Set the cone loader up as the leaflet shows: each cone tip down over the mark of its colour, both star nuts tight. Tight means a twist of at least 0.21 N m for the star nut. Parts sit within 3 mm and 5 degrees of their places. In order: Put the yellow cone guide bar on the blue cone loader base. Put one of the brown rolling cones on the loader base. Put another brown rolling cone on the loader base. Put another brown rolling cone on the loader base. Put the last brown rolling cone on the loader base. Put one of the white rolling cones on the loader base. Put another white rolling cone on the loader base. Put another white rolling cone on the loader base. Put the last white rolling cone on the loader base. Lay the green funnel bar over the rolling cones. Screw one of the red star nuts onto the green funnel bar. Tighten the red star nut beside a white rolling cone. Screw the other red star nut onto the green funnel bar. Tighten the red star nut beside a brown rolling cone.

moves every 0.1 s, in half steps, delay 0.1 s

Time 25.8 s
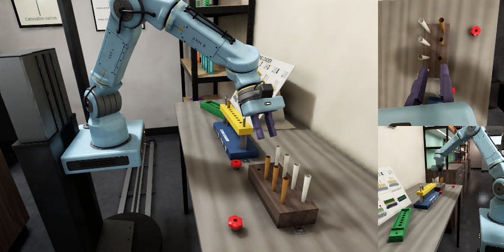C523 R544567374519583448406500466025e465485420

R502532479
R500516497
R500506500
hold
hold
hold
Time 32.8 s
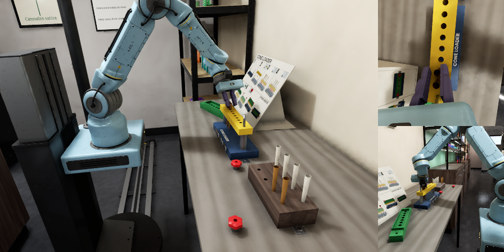C523 R537572462521583448407501464019e473478456

hold
R497484500
R494466497500500500506
R496454496
R499450490
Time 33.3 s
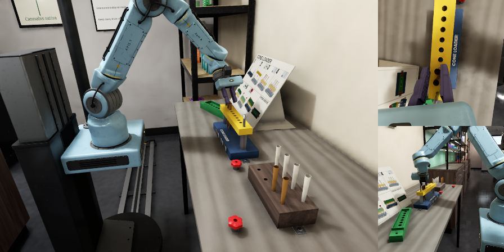C523 R537566462521583448407501464025e469475456

R503456465
R504464436
R508476411
R509484397500502500500e481496458
R510490389e485502454
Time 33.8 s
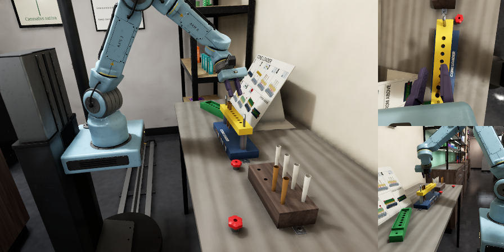C523 R538557444521583448407501464025e462471450

R510496389
R509498391
R509500391500502500500
R509504391
R509506391
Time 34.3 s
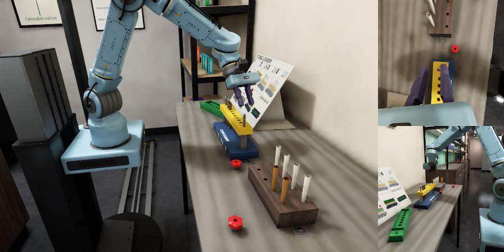C523 R541557414520583448406501465025e460473439

R508508390499500501500e505520446
R509510391e506524444
R511514390500502500500
R511514393
R508518393
